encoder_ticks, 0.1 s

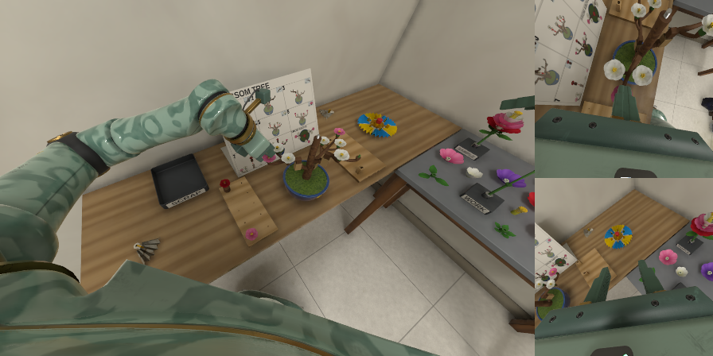R joints 97 67 -77 79 -105 60 -21, 656 -455 350, 73 19 -66, 25 -97 -1, 49. L joints 68 42 -62 124 -150 93 2, 485 95 227, 40 -38 -83, -69 -73 0, 0. Torso joints 298. Base. Head 14 54. Camera 151 18 584, 56 14 -81, 24 -97 0
3146,2815,1170,2942,848,2736,1813,49,2822,2529,1346,3457,342,3104,2068,0,298,0,0,2048,2209,2667

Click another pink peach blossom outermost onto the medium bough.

3146,2812,1169,2937,849,2736,1810,49,2808,2526,1339,3448,334,3090,2068,0,298,0,0,2048,2209,2667
